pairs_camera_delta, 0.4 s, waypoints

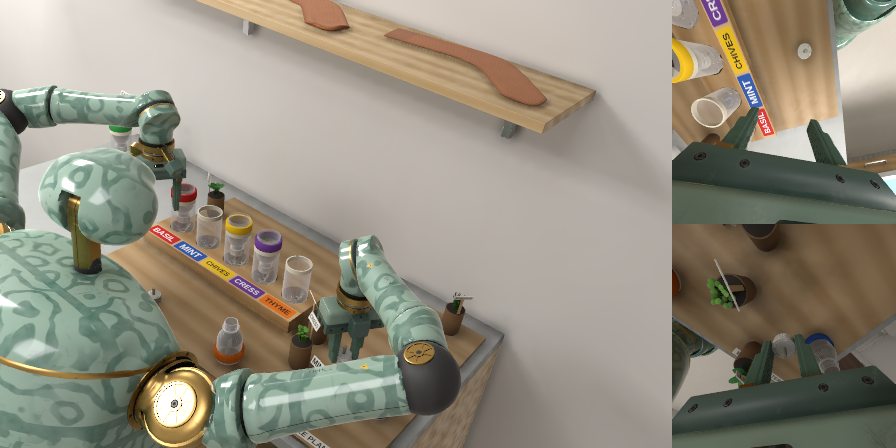R 14 235 1201, -15 84 53, 93 -6 35, 30. L -376 -39 1384, -14 84 53, -91 10 -40, 68. Base. Camera 929, 15 -84 -52

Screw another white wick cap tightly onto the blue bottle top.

R: position x=+46 y=-4 z=-27 rotation rx=+6.1 ry=-37.7 rz=-23.5 grip=-5 | L: position x=+0 y=+0 z=+0 | base forward=+0 left=+0 turn_left=+0.0
